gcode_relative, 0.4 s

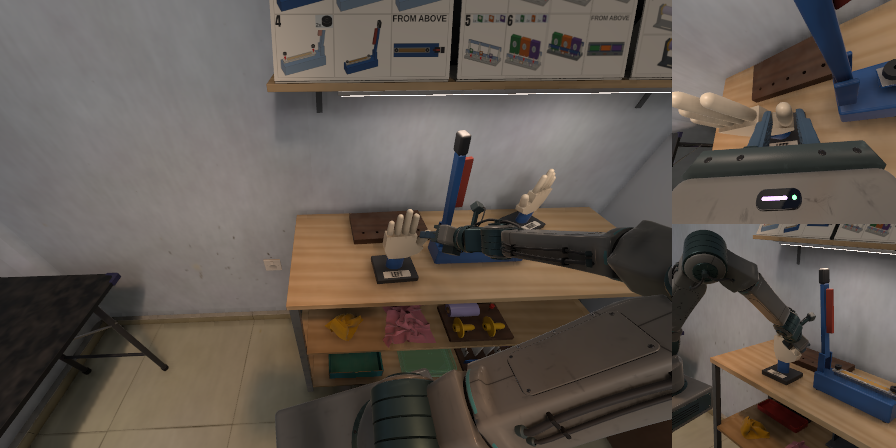R 475 -282 166, 76 18 -62, -13 -89 -43, 33. Base. Camera 6 129 704, 73 -18 -66, -24 -97 0

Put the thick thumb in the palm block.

G91 G1 X-62.6 Y6.0 Z42.5 A-7.0 B0.7 C-0.2 S33.5
